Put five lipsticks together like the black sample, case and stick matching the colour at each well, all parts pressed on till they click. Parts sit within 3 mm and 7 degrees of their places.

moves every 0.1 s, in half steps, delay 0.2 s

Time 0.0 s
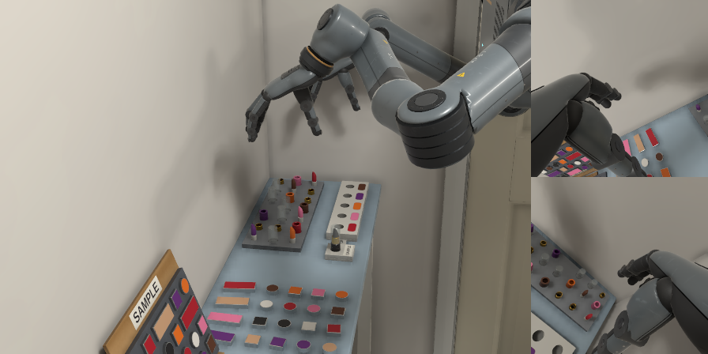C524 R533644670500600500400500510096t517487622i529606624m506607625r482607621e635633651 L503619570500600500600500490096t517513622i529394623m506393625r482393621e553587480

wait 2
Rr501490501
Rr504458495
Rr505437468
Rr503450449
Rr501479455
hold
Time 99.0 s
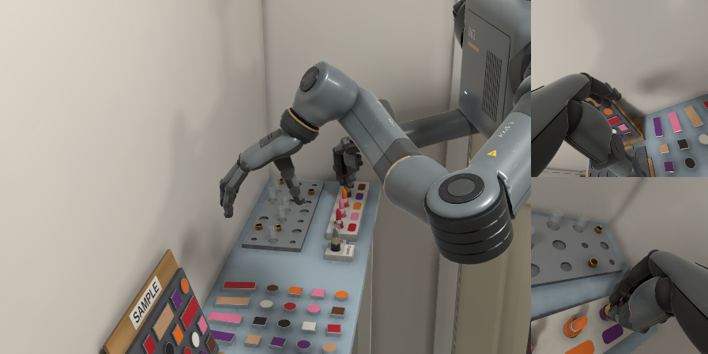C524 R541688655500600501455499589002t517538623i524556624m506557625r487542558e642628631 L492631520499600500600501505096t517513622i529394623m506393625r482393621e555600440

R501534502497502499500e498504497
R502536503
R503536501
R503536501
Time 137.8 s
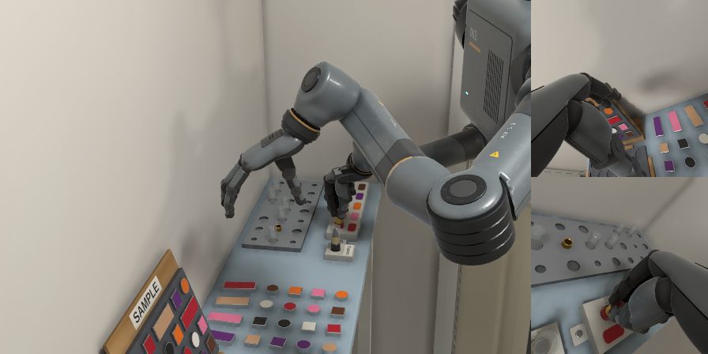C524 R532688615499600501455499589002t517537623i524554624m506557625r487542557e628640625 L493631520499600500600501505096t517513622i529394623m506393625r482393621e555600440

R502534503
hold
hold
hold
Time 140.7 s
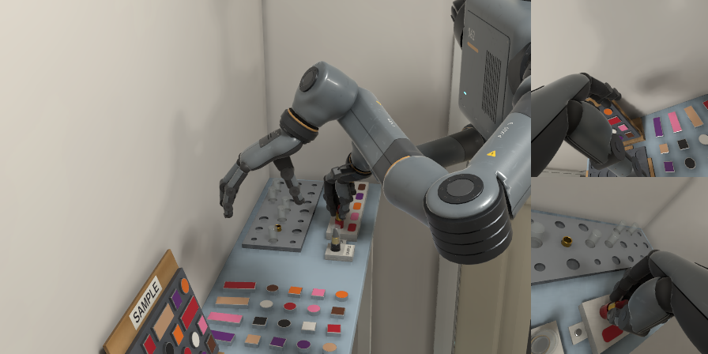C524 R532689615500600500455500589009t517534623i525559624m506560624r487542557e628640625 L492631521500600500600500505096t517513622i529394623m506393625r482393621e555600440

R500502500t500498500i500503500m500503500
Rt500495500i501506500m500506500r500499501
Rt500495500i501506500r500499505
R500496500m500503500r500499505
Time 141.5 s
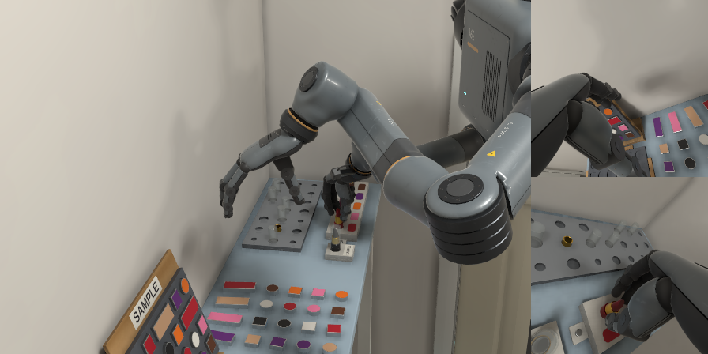C524 R532687615500600500455500589023t517528623i525567624m506567625r487540564e628640624 L492631521500600500600500505096t517513622i529394623m506393625r482393621e555600440

R476472503i500499500
R449488504
R421502507
R399512511e404526499
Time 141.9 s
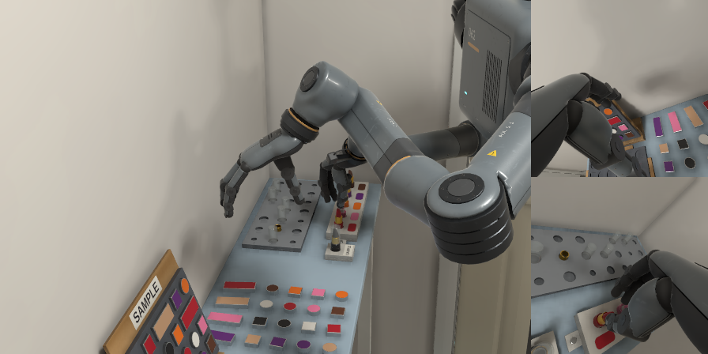C524 R529680616500600500455500589023t517527623i525567625m506567625r487540567e625641625 L492631521499600500600501505096t517513622i529394623m506393625r482393621e555600440

R392518510e398518500
R396518513e403512497
R417516509
R443512506
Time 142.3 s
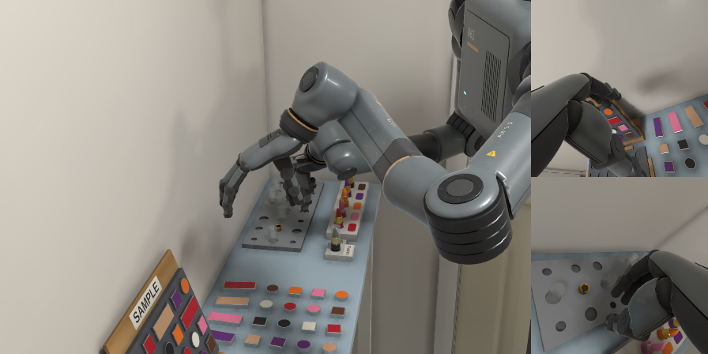C524 R507683617501600500455501589023t517527623i525567625m506566625r487540567e606646623 L492631521500600500600500505096t517513622i529394623m506393625r482393621e555600440

R473506502
R494502501
hold
hold
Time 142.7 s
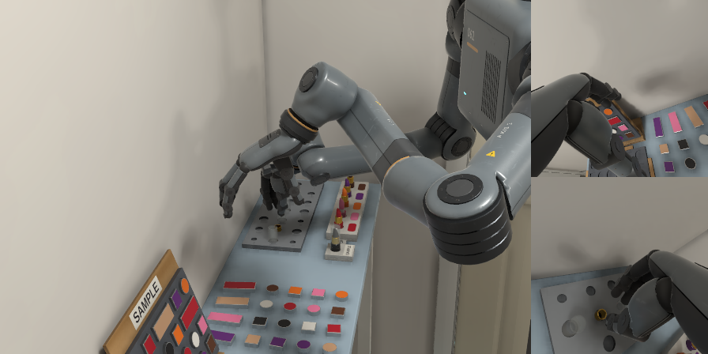C524 R497685618501600500455501589023t517527623i525567625m506566625r487540567e594647622 L492631521500600500600500505096t517513622i529394623m506393625r482393621e555600440

R500524500
R498548501t500501501i500498500m500498500
R500552500t500502500
R500542500t501506499i500495499m500497499r500500498
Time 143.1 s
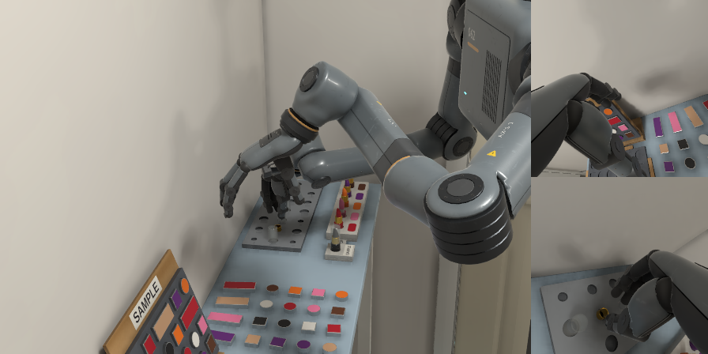C524 R497688618500600500455500589023t517527623i525566625m506566625r487540567e594647621 L492631521500600500600500505096t517513622i529394623m506393625r482393621e555600440

R502528499t500504500i500495500m500496500r500500501
R502512499t500503500i500495500m500496500r500500501
Rt500502500i500496500m500496500r500500501
Rt500503500i500496500m500495500
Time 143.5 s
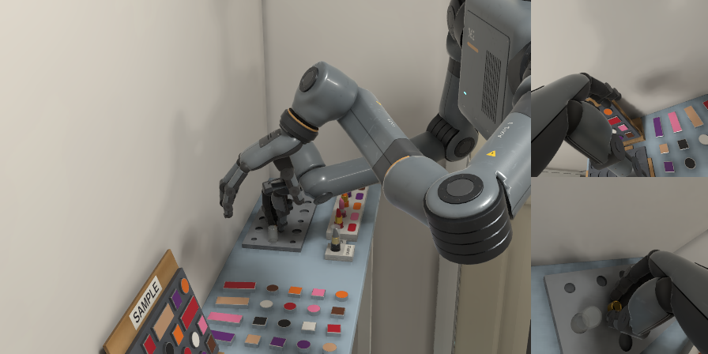C524 R497696618500600500455500589014t517532623i525561625m506562624r487540566e595647621 L492631521500600500600500505096t517513622i529394623m506393625r482393621e555600440

Rt500501500i500498500m500499500
R500500500t500506499i500496499m500499499r500500498
Rt501511497i500494498m500497498r500500497
Rt501512496i500494497m500496498r500500497
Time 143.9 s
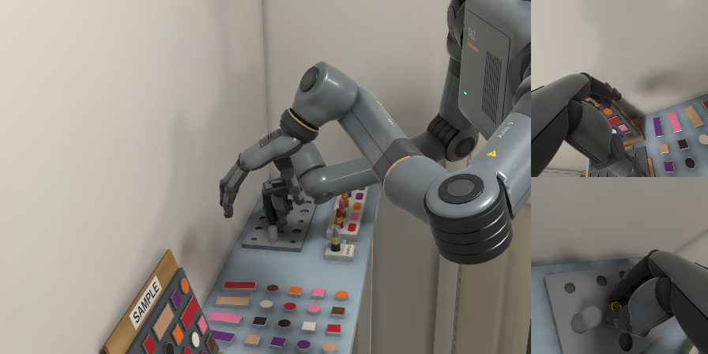C524 R497696618500600500455500589011t517532624i525559625m506559625r487540567e595647621 L492631521500600500600500505096t517513622i529394623m506393625r482393621e555600440

Rt502513496i499492497m500494498r500500497
Rr500500497
R500496500t502511497r500500497
R500480500t501508498i499494498m500497499r500500497
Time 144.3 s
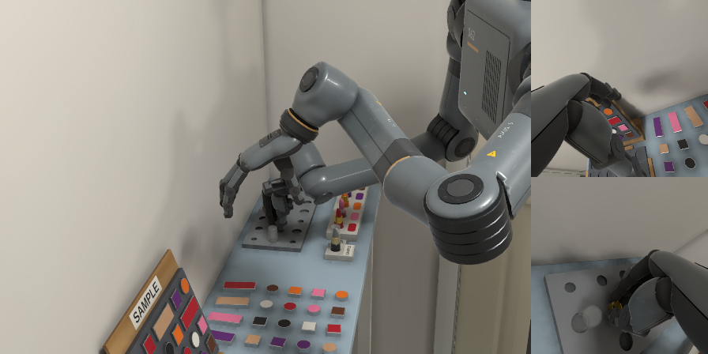C524 R497696618500600500455500589008t517534623i525559625m506558624r487540563e595647621 L492631521500600500600500505096t517513622i529394623m506393625r482393621e555600440

R503460501r500500497e501496509
R519450505
R538450510r500501498
R563454516
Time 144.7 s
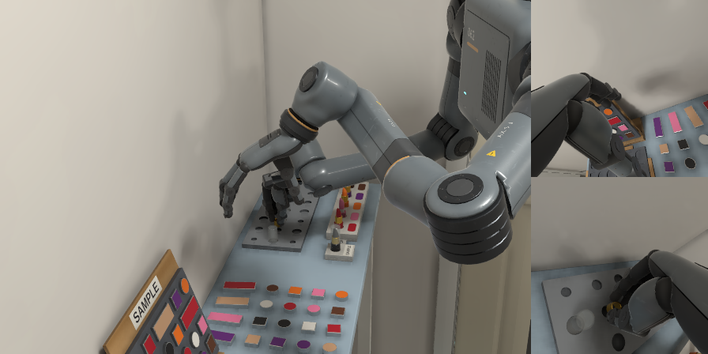C524 R497690618500600500455500589008t517533623i525559625m506558624r487540559e595647621 L492631521500600500600500505096t517513622i529394623m506393625r482393621e555600440

R582460521t502511497r500501499
R590468523t502512496i499493498m500496498r500501499e587482521
R590476523t502513496r500501499e589474522
R590484523502500499500r500501499
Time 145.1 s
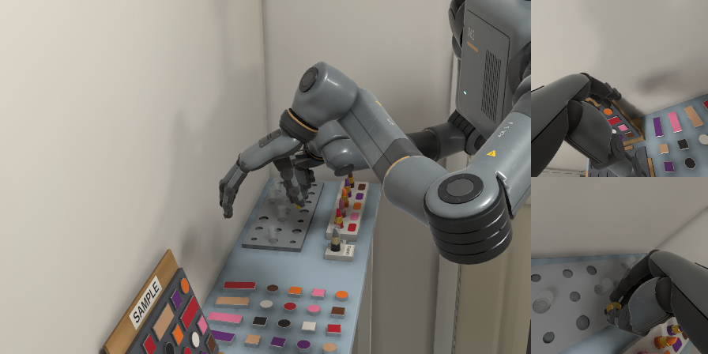C524 R509682621500600500455500589008t517534623i525559625m506558624r487541557e607645624 L492631521500600500600500505096t517513622i529394623m506393625r482393621e555600440

R585492522i499492497
R568504518t500505498i500496499m500497499
R549510513t500504499
R525508506t499493502i500503501m500504502r500498510
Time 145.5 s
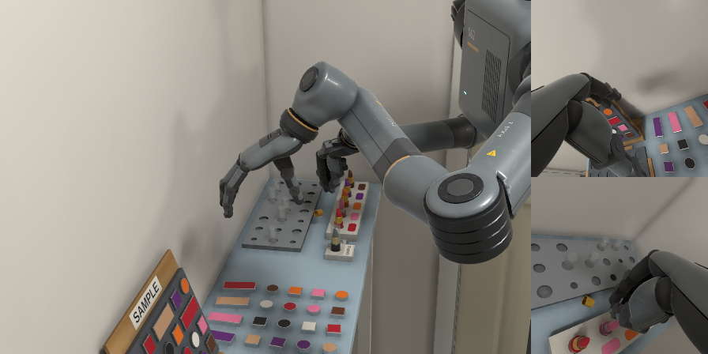C524 R529678627500600500455500589000t518543621i524554623m506554622r486543556e627638628 L492631521500600500600500505096t517513622i529394623m506393625r482393621e555600440

Rt500498501i500501500m500502501r500498509
Rt500495502i500503501m500503502r500499508
Rt500499501i500499500m500500501
Rt501505499i500497499m500498499r500500499
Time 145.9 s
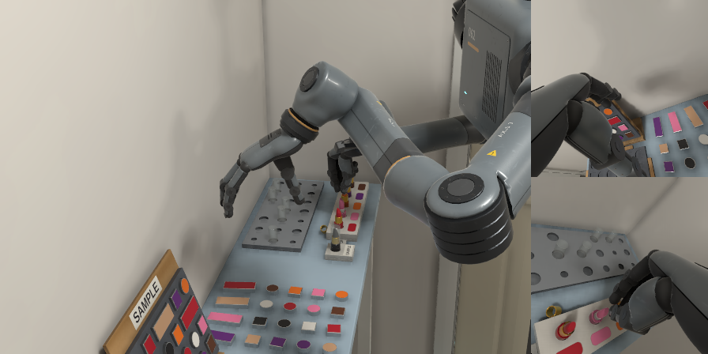C524 R535679629500600500455500589000t517539622i524555624m506556623r487540564e634635628 L492631521500600500600500505096t517513622i529394623m506393625r482393621e555600440

Rt500499500i500501500m500501500r500500501
Rt500497501
Rm500502501r500500501
hold
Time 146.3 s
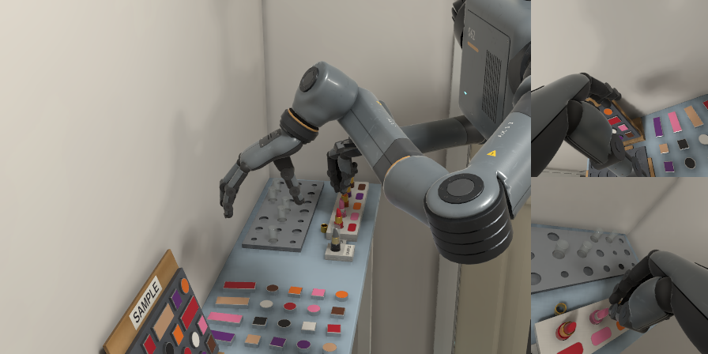C524 R535679629500600500455500589000t517539622i524555624m506556624r487540566e634635628 L492631521500600500600500505096t517513622i529394623m506393625r482393621e555600440

hold
Rt499496501i500506502m500498498
Rt499482503i502520504m500489487
Rt499465502i503531503m500484469
Rt501462499i504537498m500490460
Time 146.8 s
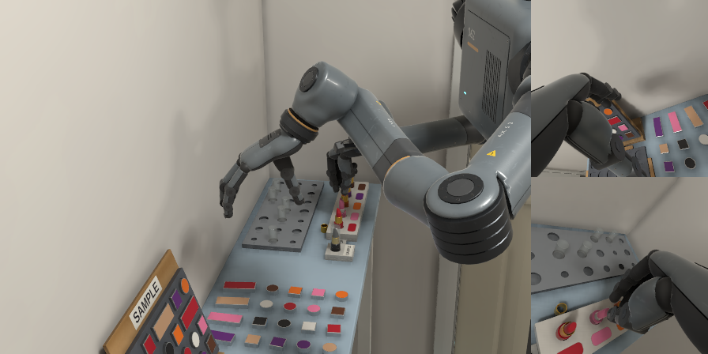C524 R535679629500600500455500589008t517534624i525561626m506555622r487540567e634635628 L492631521500600500600500505096t517513622i529394623m506393625r482393621e555600440

Rt501470496i503527496m500498469
Rt501483496i502516496
hold
Rt500496499m500501497
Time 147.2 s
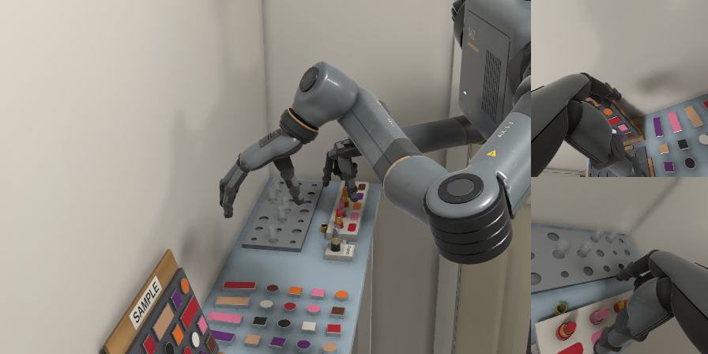C524 R535679629500600500455500589062t517493624i529601625m506542579r487540567e634635628 L492631521500600500600500505096t517513622i529394623m506393625r482393621e555600440

Re499496510
Re491484540
Re482472571
R501500502e474462585
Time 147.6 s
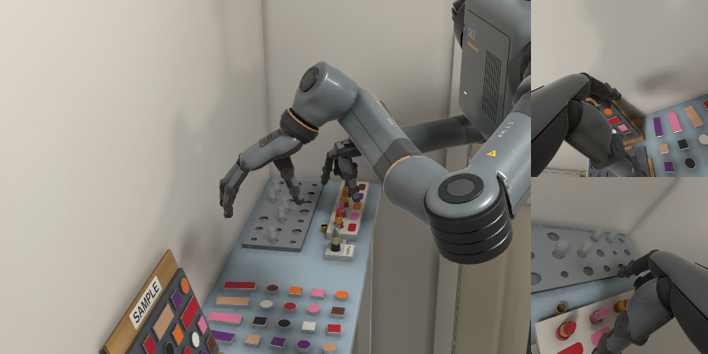C524 R535679629500600500455500589071t517487622i529606624m506544575r487540567e634635629 L492631521500600500600500505096t517513622i529394623m506393625r482393621e555600440

Re466458585
Re461452579
Re458450574
Re454446567
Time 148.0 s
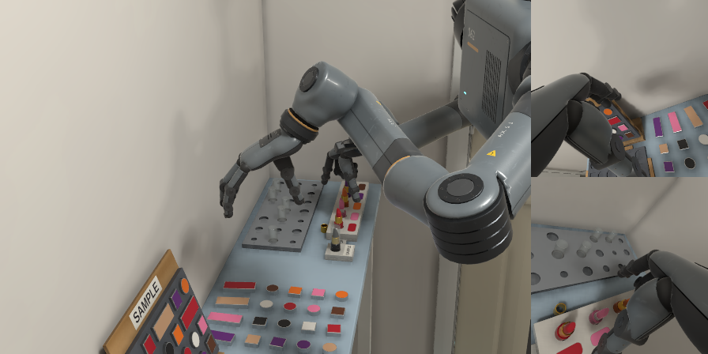C524 R535679629500600501455499589071t517487622i529606624m506544575r487540567e628627646 L492631521500600500600500505096t517513622i529394623m506393625r482393621e555600440

Re451444562
R499502503
hold
hold
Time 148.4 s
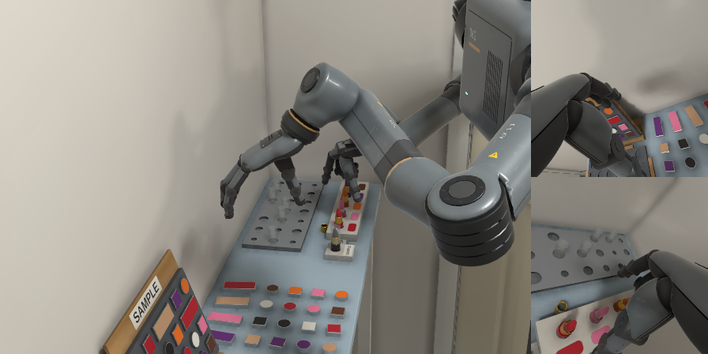C524 R535679628500600501455499589071t517487622i529606624m506544575r487540567e622620655 L492631520499600500600501505096t517513622i529394623m506393625r482393621e555600440

hold
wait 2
Re516520476
R499500498e532538448
R500500500e538542434 L500500500
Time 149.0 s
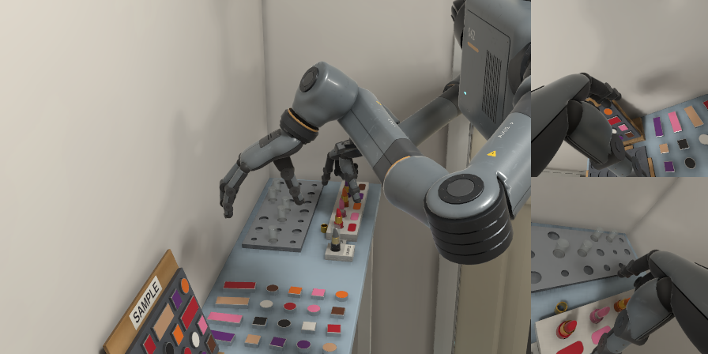C524 R535680628500600501455500589071t517487622i529606624m506544575r487540567e622621655 L492631520500600500600500505096t517513622i529394623m506393625r482393621e555600440

Re537540429
Re532538425
Re528536421
R499500498e522532420
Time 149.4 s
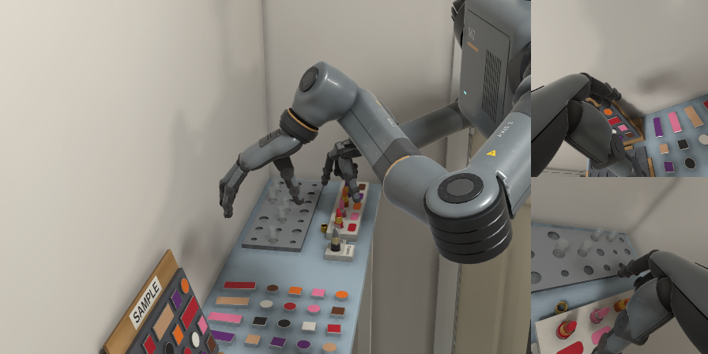C524 R535680629500600500455500589071t517487622i529606624m506544575r487540567e629629642 L492631521500600500600500505096t517513622i529394623m506393625r482393621e555600440

Re518528417
Re515522415
R500500500501500502500e509520413
Re505516411
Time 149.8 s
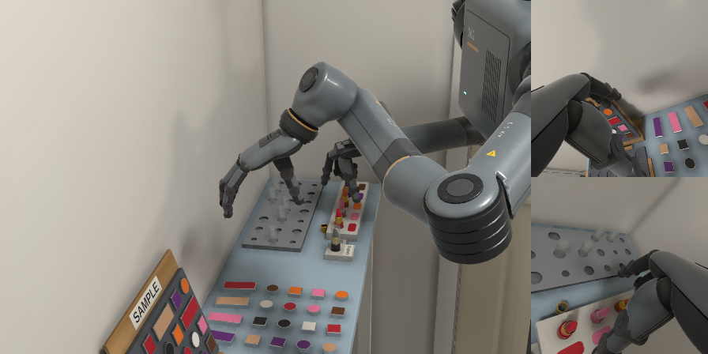C524 R535680628500600500455500589071t517487622i529606624m506544575r487540567e635636625 L492631521500600500600500505096t517513622i529394623m506393625r482393621e555600440

Re501510427
hold
R500500500
hold
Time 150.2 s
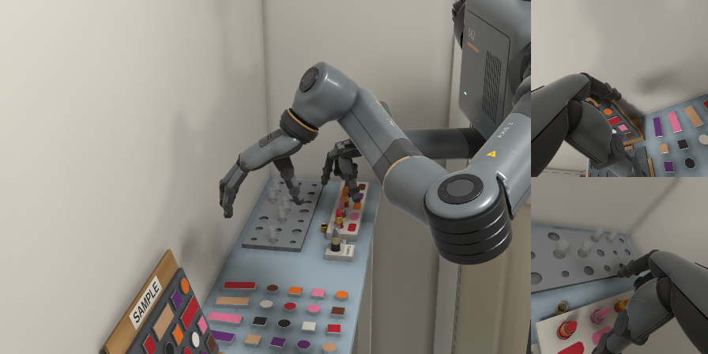C524 R535680628500600500455500589071t517487622i529606624m506544575r487540567e636639607 L492631521500600500600500505096t517513622i529394623m506393625r482393621e555600440

hold
hold
R499494498 L502496499
R499484498e500484496 L502484499e500484500
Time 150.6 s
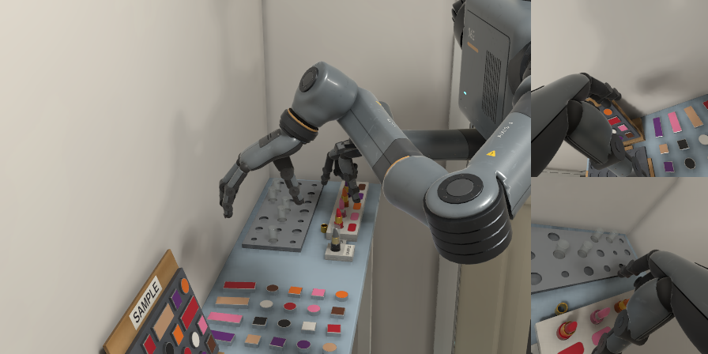C524 R535680629500600501455499589071t517487622i529606624m506544575r487540567e637639606 L492631521500600500600500505096t517513622i529394623m506393625r482393621e555600440

R500468500e500466496 L500468500e500466500
R501456502e499456498 L500454500e500456500
R501448502e500458500 L500446500e498454501
R500448500e500458500 L500448500e498454501
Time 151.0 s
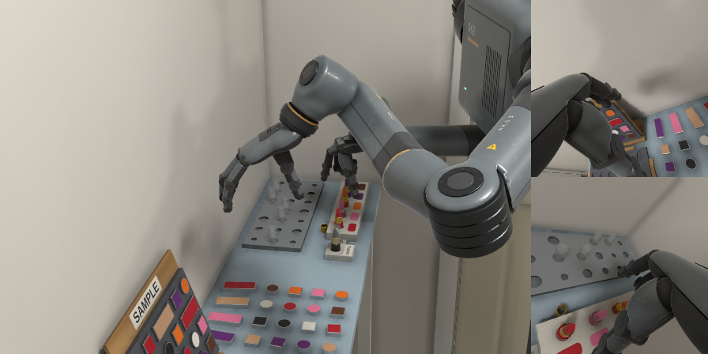C524 R535676628500600501455499589071t517487622i529606624m506544575r487540567e636636606 L492627521500600500600500505096t517513622i529394623m506393625r482393621e555596440

R500456500e500458500 L500456500e500456500
R499458498e500458500 L500460500e500458500
R500458500e500458500 L500458500e500458500
R500462500e500458500 L500462500e500460500
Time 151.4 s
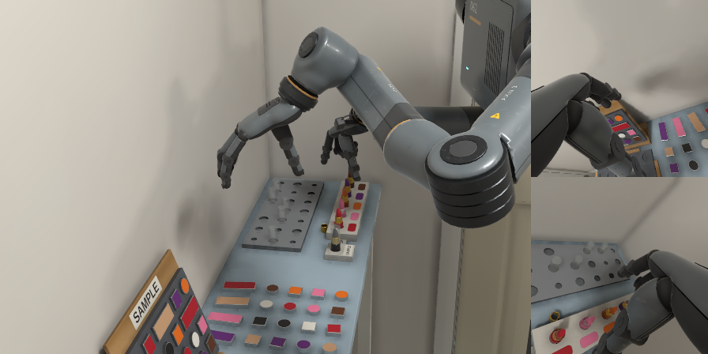C524 R535665629500600501455499589071t517487622i529606624m506544575r487540567e636627606 L492617521500600500600500505096t517513622i529394623m506393625r482393621e554587440

R500474500e503458501 L500474500e503464501
hold
hold
L500500500
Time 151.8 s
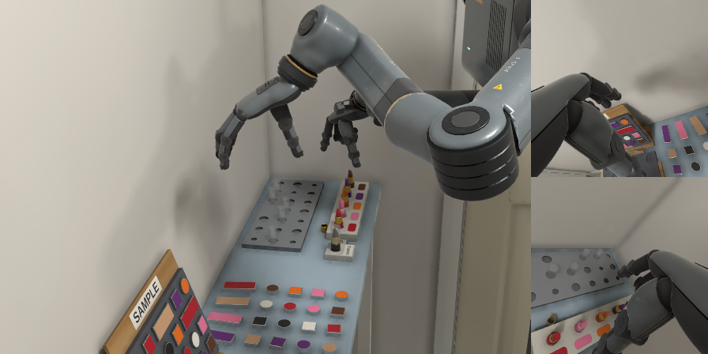C524 R535657628500600501455499589071t517487622i529606624m506544575r487540567e636618606 L492609521500600500600500505096t517513622i529394623m506393625r482393621e555578440

R500498500
hold
hold
Rm500500505
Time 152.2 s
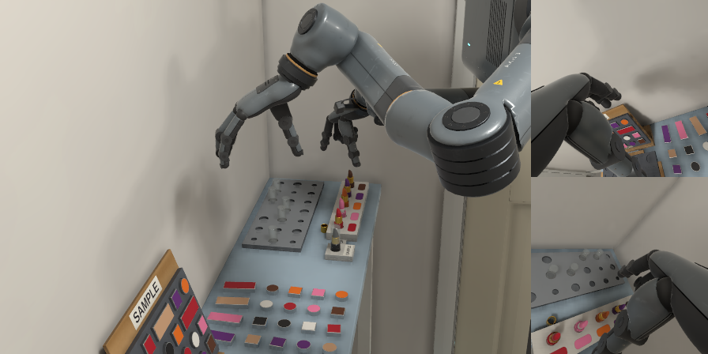C524 R535657628500600501455499589071t517487622i529606624m506544575r487540567e636617606 L492609521500600500600500505096t517513622i529394623m506393625r482393621e555577440

Rm500505522
Rm500528542
Rm500551542
Rm500556524
hold
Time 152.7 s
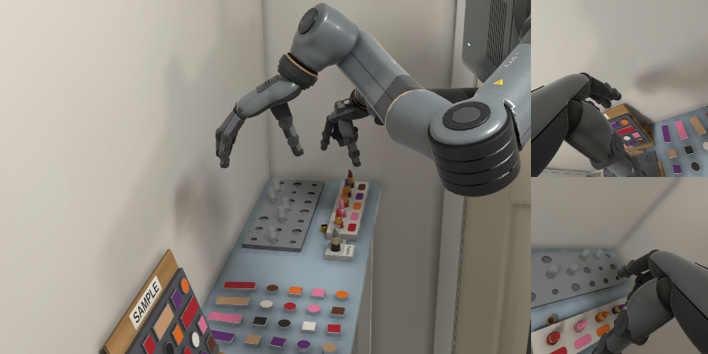C524 R535657628500600501455499589072t517487622i529606624m506545591r487540567e636617606 L492609521500600500600500505096t517513622i529394623m506393625r482393621e555577440

Rm500516499
hold
Rt500504501i500497501m500498499
R500502500t500510502i499491501m500491500e499500510
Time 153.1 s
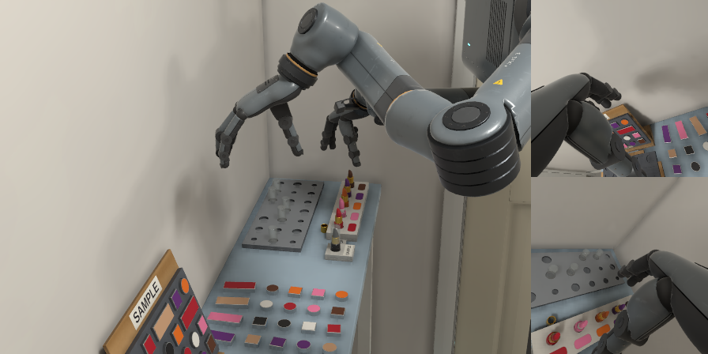C524 R535657628500600501455499589096t517487622i529606624m506605625r487540567e636617606 L492609521500600500600500505096t517513622i529394623m506393625r482393621e555577440

R499504498500502500500t500511501i499489501m500488500e497500518
R496506498500504500500t500513501i499488500m500488500e493502520
R495510496498504501500t500512500i499489500m500488500e491502517
R491514493500506500500t500512500i499489500m500488500e488504514
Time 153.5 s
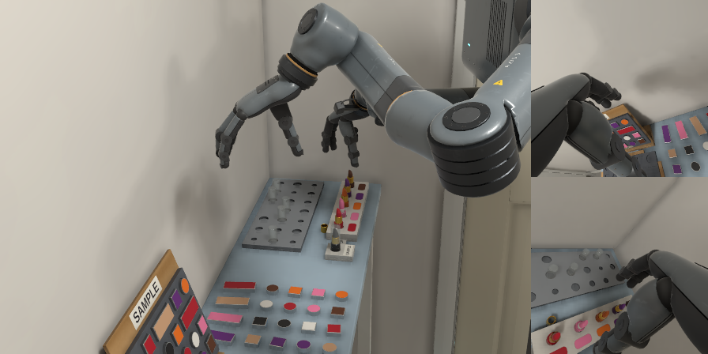C524 R535657628500600501456499590085t517496624i528596625m506598625r487540567e636617608 L492609521500600500600500505096t517513622i529394623m506393625r482393621e555577440

R490516492500508500500t500512500i499489500m500488500e484508512
R489518493500508500500t500511500i499489500m500488500e481508511
R488520491499508498500t500510500i499488500m500488500e479508512
R488522491499510498500t500509500i499487500m500488500e476508519
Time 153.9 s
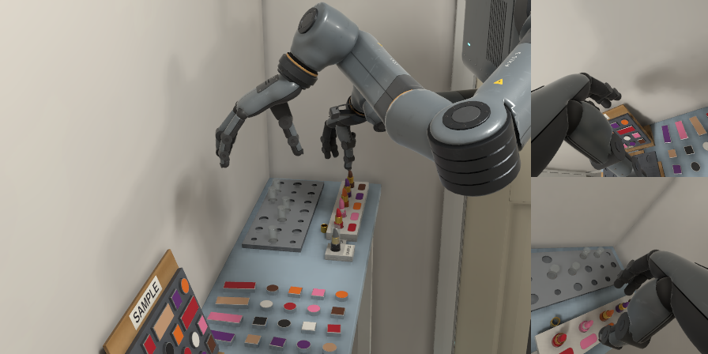C524 R534660627500600501459499591058t517509624i527584625m506584625r487540567e634618611 L492609521499600500600501505096t517513622i529394623m506393625r482393621e555577440

R488524491500512500500t500509500i499494500m500495500e474508520
R485526490500512500500t500508500i500495500m500495500e474510511
R484526489500512500500t500504500m500496500e471510510
R484526489500512500500t500501499i500497499m500499499e472510512
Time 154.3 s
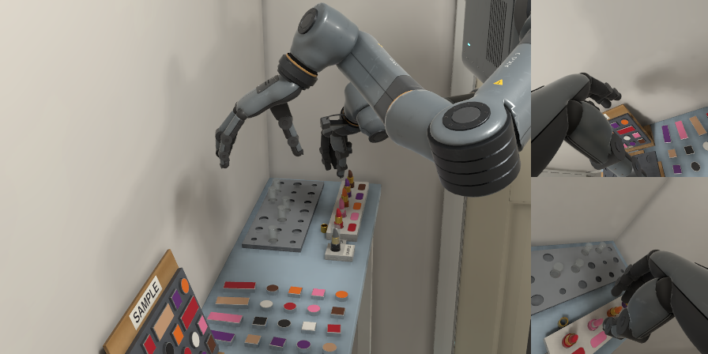C524 R531665625500600500466500594031t517522624i525569625m506569625r487540567e629620614 L492609521500600500600500505096t517513622i529394623m506393625r482393621e555577440

R485526490500512500500t500505499i500496499m500497499r500500499e474510504
R487526489498510501500t499502500i500499500m500499500r500499500
R487524489498510501500i500501500
R487522489500510500500r500500501e475508494
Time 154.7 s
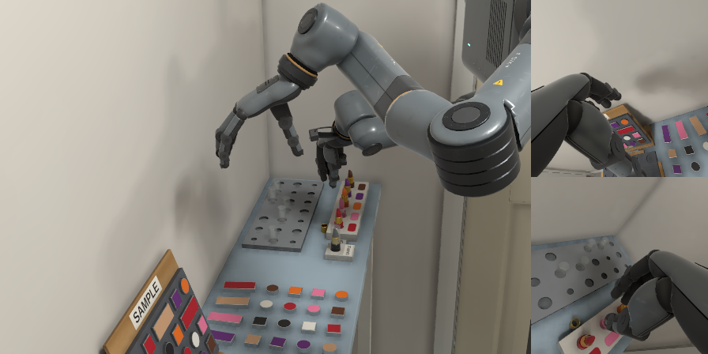C524 R528671623500600500476500597021t517528623i525564624m506566624r487540566e622622616 L492609521500600500600500505096t517513622i529394623m506393625r482393621e555578440

R488520491500510500500e474506504
R489518493500508500500e476504507
R490516494500508500500e480504505
R492514495500506500500e484504500
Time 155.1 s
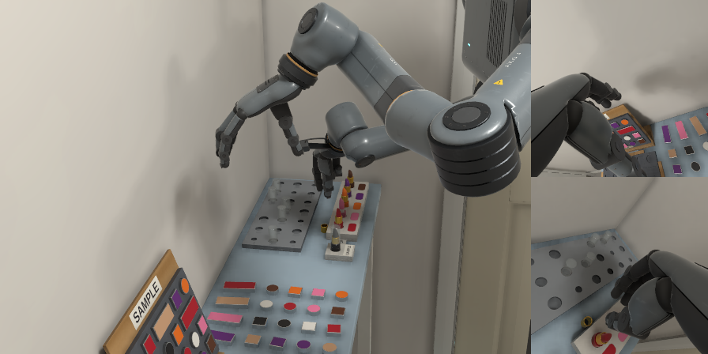C524 R525676620500600500483500599020t516529624i525565624m506565624r487540567e617624614 L492609521499600500600501505096t517513622i529394623m506393625r482393621e555577440

R495510496500504500500
R498506497
R499504498500502500500
hold
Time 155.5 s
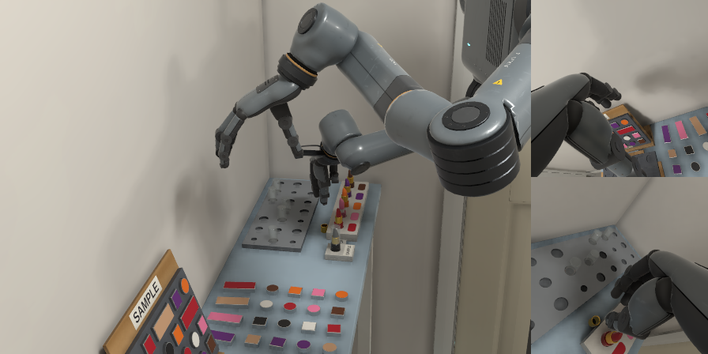C524 R523679619500600500487500599020t516529624i525565624m506565624r487540567e614624614 L492609521500600500600500505096t517513622i529394623m506393625r482393621e555577440

hold
R498502501
R498514501
R498530501
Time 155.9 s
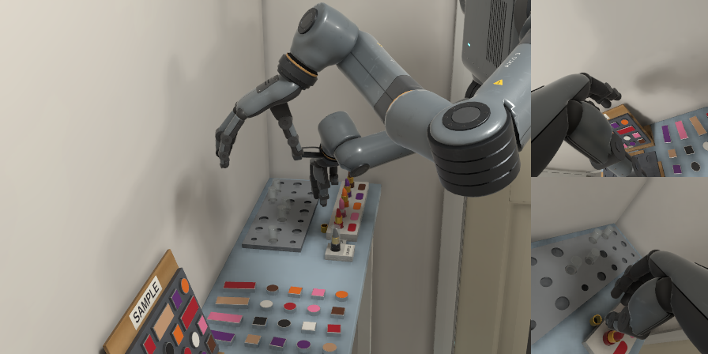C524 R523680619500600500489500599020t516529624i525565624m506565624r487540567e613625614 L492609521500600500600500505096t517513622i529394623m506393625r482393621e555577440

R498542501
R500550500
R500550500e490502503
R502544499e488500514
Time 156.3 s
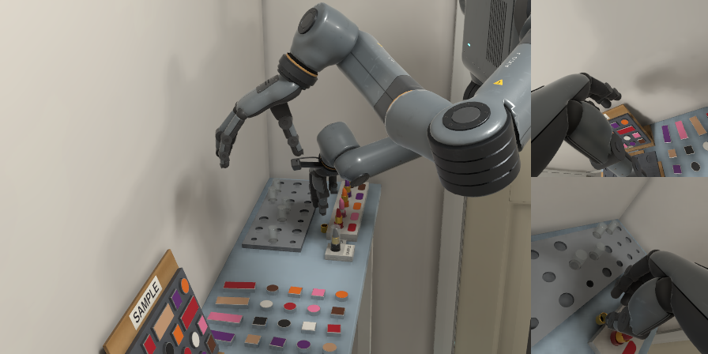C524 R522687619500600500489500599020t516529624i525565624m506565624r487540567e612625613 L492609521500600500600500505096t517513622i529394623m506393625r482393621e555577440

R502534499e491498512
R500524500
R501516502
R502510499
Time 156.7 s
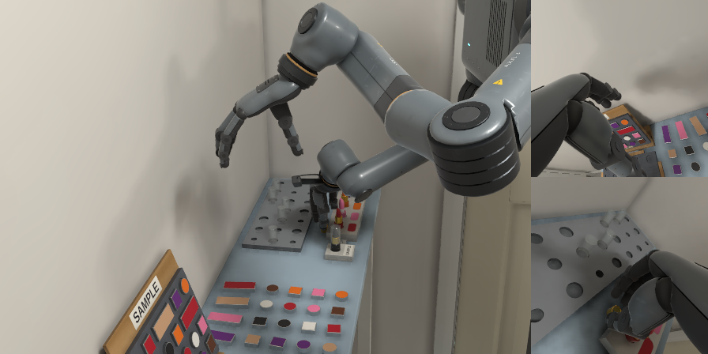C524 R522696619500600500488500599020t516529624i525565624m506565624r487540567e610625615 L492609521500600500600500505096t517513622i529394623m506393625r482393621e555577440

R502506499
hold
hold
Rt500503500i500498500m500498500
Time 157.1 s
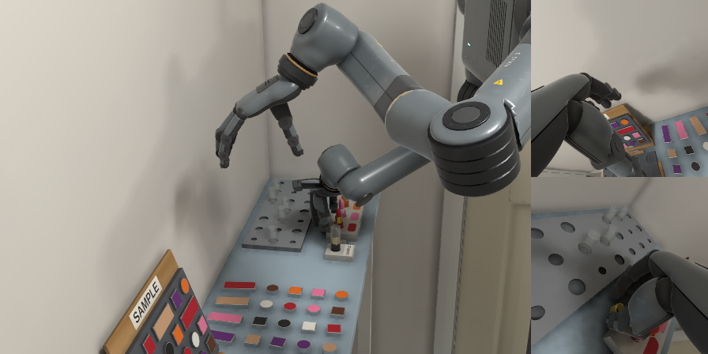C524 R522698619500600500488500599020t516529624i525565624m506565624r487540567e610625615 L492609521500600500600500505096t517513622i529394623m506393625r482393621e555577440

Rt500506500i500496500m500495500
hold
Rt500505500i500496500m500495500
Rt500500499i500496500m500501500
Rt500502499i500501500m500499499
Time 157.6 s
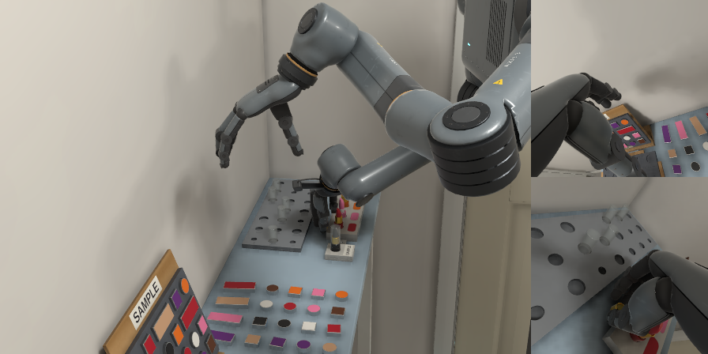C524 R523698619500600500488500599013t517533624i525562624m506562625r487540567e610625615 L492609521500600500600500505096t517513622i529394623m506393625r482393621e555577440

Rt501506498i500500499m500497498r500500499
Rt501510498i500498499m500494498r500500497
Rt501511497i500496499m500493498
Rt500509498r500500497
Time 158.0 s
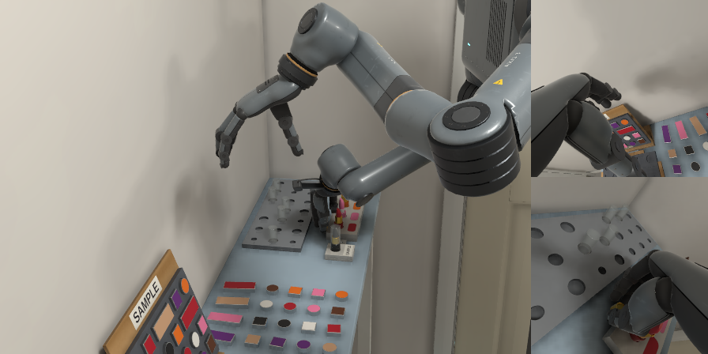C524 R523698619500600500488500599011t517534623i525560624m506562625r487540567e610625615 L492609521500600500600500505096t517513622i529394623m506393625r482393621e555577440

Rt499507498m500492497r500500497
Rr500500497
Rr500500497
hold
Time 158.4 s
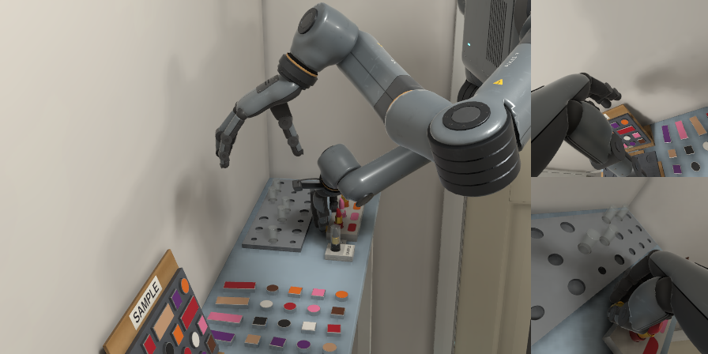C524 R523698619500600500488500599006t518537623i524557623m506562625r487540563e610625615 L492609521500600500600500505096t517513622i529394623m506393625r482393621e555577440

Rr500500497
R500498500t499509497m500491496
R500492500t499510497r500501498
R498482501i500498499m500490496
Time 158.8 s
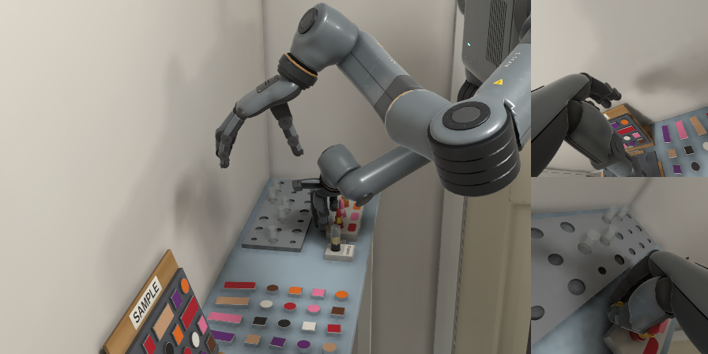C524 R523698619500600500488500599006t518537623i524557623m506562625r487540559e610625615 L492609521500600500600500505096t517513622i529394623m506393625r482393621e555577440

R496464500r500501499
R496450500r500501499
R499440503499492498500t500511496i500499500r500501499
R506438506499484498500e524490525
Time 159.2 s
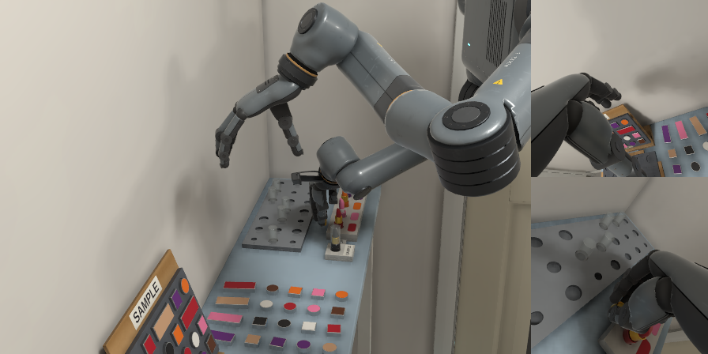C524 R522692619500600500489500599006t517537623i524556623m506562625r487541557e610625615 L492609521500600500600500505096t517513622i529394623m506393625r482393621e555577440

R519450512500478500500e538484538
R533464520500474500500
R546480526500472500500t499510497r500501500
R551494531500472500500
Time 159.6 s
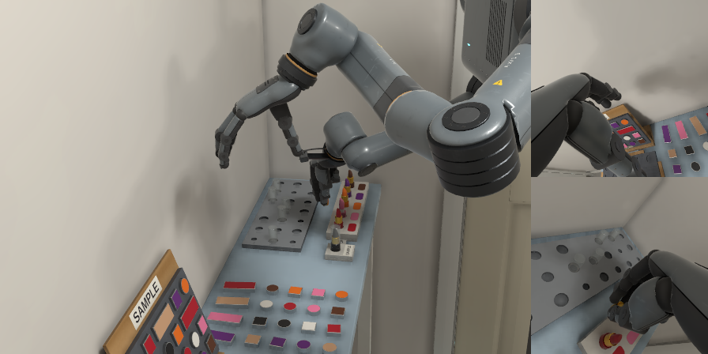C524 R524680621500600500476500597005t517537623i524556623m506562625r486542557e615623620 L492609520500600500600500505096t517513622i529394623m506393625r482393621e555577440

R541506527500476500500
R527508519500482500500
R512506509500490500500
hold
